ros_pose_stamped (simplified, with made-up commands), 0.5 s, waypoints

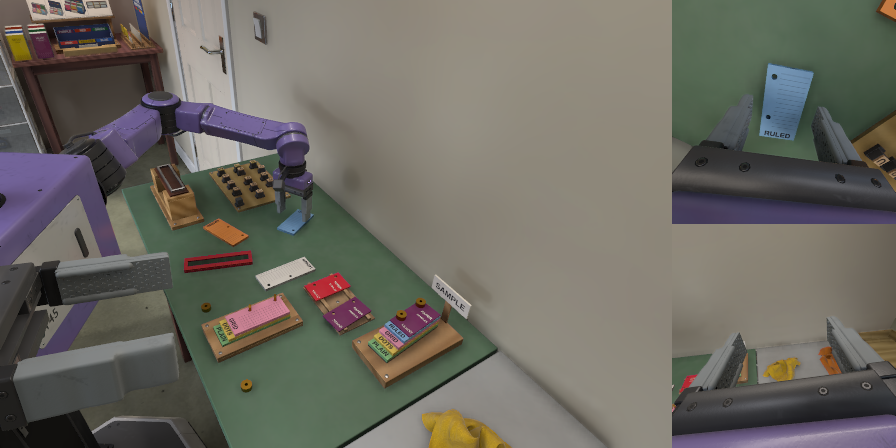R 427 -296 489, 93 36 -7, 36 -91 20, 94. L 442 471 46, 0 0 -100, -89 46 0, 69. Base. Camera 541 -493 708, 1 81 -59, 100 1 4
right_pose: {position: {x: 0.4265, y: -0.2958, z: 0.4887}, orientation: {x: -0.702, y: -0.205, z: -0.680, w: 0.054}}
right_gripper: {position: 0.0940}
left_pose: {position: {x: 0.4423, y: 0.4712, z: 0.0457}, orientation: {x: -0.519, y: 0.855, z: 0.001, w: 0.002}}
left_gripper: {position: 0.0693}
base: {forward: 0.0000, left: 0.0000, turn_left: 0.000}

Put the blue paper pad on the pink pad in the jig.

right_pose: {position: {x: 0.4267, y: -0.2958, z: 0.4886}, orientation: {x: -0.702, y: -0.205, z: -0.680, w: 0.054}}
left_pose: {position: {x: 0.4420, y: 0.4710, z: 0.0145}, orientation: {x: -0.519, y: 0.855, z: 0.001, w: 0.002}}
base: {forward: 0.0002, left: 0.0000, turn_left: 0.000}
